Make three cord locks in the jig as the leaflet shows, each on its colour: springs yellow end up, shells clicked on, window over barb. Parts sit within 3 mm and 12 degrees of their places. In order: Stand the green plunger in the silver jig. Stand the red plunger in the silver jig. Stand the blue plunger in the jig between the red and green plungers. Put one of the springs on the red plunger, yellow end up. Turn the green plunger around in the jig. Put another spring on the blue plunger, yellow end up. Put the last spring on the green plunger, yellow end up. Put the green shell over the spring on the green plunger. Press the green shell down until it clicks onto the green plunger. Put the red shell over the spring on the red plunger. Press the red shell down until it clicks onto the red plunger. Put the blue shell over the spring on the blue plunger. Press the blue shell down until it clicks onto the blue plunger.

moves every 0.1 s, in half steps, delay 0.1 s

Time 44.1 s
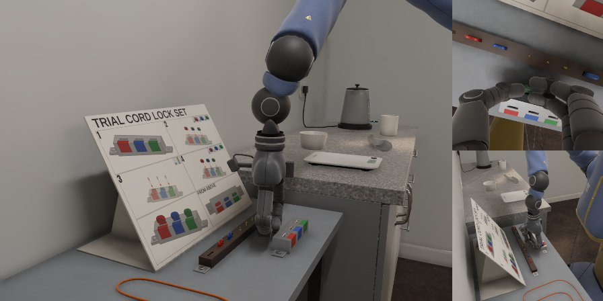C510 R519576438500600500523500597005t500484658i515512660m485512660e575412494

R513482489500546500500e506500513
R513496487500558500500e499510513
R513498487501562498500e495514516
R514498485499564497500e495518520
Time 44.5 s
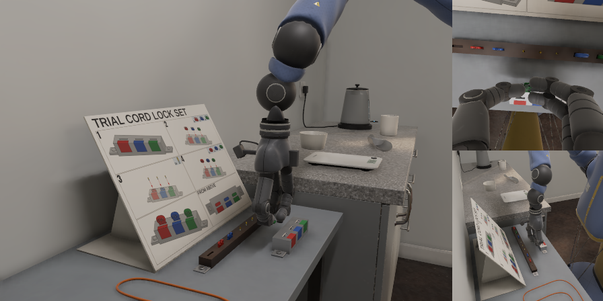C510 R521571436500600500549500587005t500484658i515512660m485512660e578410496

R513496487500562500500e495516520
R514498488500564500500e494516518
R515498486500562500500
R514500485500562500500
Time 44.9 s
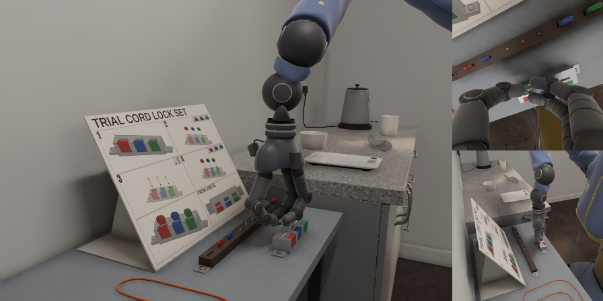C510 R524571434500600499584500555005t500484658i515512660m485512660e577413500

R512500484500562500500
R512500488501564498500e493516512
R512500488501564498500e494514510
R512498488500564500500e495516513
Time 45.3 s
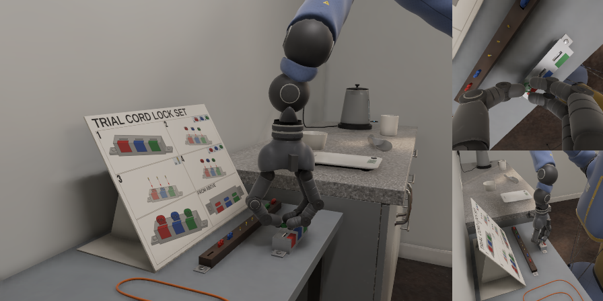C510 R526571431500600499599500511005t500484658i515512660m485512660e576417503

R511500490500560500500e495516513
R512500488500554500500
R513504487500544500500
R510508487500526500500
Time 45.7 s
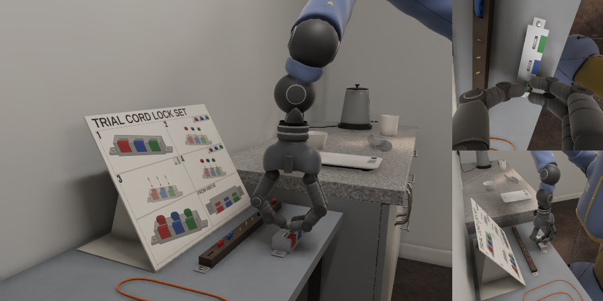C510 R529572429500600499594500466005t500484658i515512660m485512660e575420505

R508512491
R503508495501502498500
hold
R501500498500500500500
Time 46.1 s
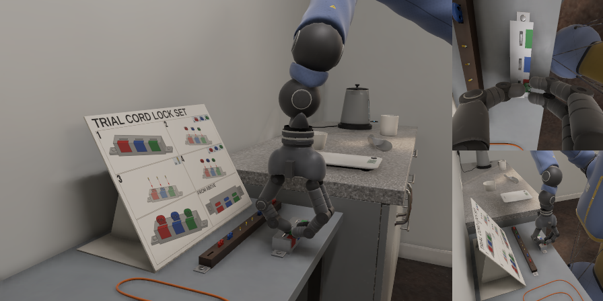C510 R530574428500600499589500455005t500484658i515512660m485512660e573422505

hold
hold
hold
R499498497
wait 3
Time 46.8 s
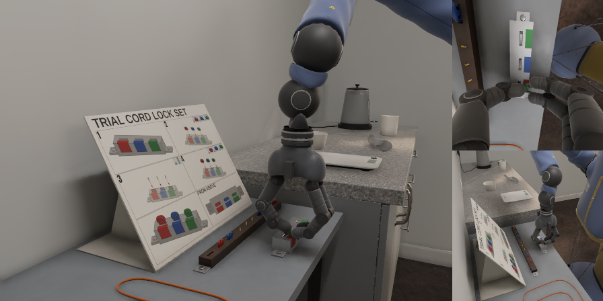C510 R530574428500600499589500455005t500484658i515512660m485512660e573422505

R499500497
R498502499
R498502499
R499502497
hold
R501500498
